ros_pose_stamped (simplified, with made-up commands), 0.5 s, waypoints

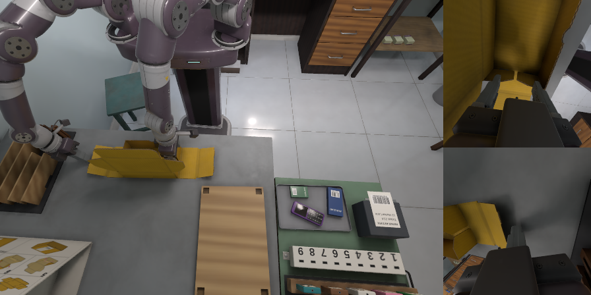R 441 -358 24, -2 33 -94, 7 -94 -33, 0. L 413 13 77, 1 -1 -100, -100 -6 -1, 69. Base. Camera 730 231 799, -45 -6 -89, -10 99 -1
right_pose: {position: {x: 0.4415, y: -0.3580, z: 0.0244}, orientation: {x: -0.985, y: -0.038, z: 0.004, w: 0.169}}
right_gripper: {position: 0.0000}
left_pose: {position: {x: 0.4132, y: 0.0127, z: 0.0772}, orientation: {x: 0.728, y: -0.686, z: 0.006, w: 0.002}}
left_gripper: {position: 0.0685}
base: {forward: 0.0000, left: 0.0000, turn_left: 0.000}

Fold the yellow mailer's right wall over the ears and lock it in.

right_pose: {position: {x: 0.4393, y: -0.3109, z: 0.0514}, orientation: {x: -0.972, y: -0.037, z: 0.005, w: 0.230}}
right_gripper: {position: 0.0150}
left_pose: {position: {x: 0.4123, y: 0.0138, z: 0.0710}, orientation: {x: 0.728, y: -0.686, z: 0.004, w: 0.001}}
left_gripper: {position: 0.0687}
base: {forward: 0.0000, left: -0.0001, turn_left: 0.000}
